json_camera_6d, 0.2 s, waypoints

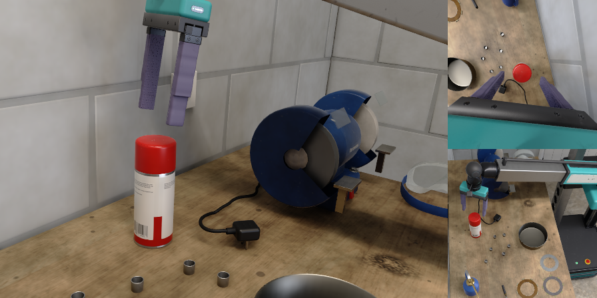R -98 -62 665, -19 95 23, -52 -30 80, 99. Camera 376, 7 -95 -31
{"arm": {"position": [-0.098, -0.062, 0.665], "rotation": [-0.834, -0.032, -0.551, -0.518, -0.297, 0.802], "gripper": 0.099}}

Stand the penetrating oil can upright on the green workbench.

{"arm": {"position": [-0.104, -0.019, 0.677], "rotation": [-0.828, -0.030, -0.560, -0.527, -0.299, 0.795], "gripper": 0.096}}
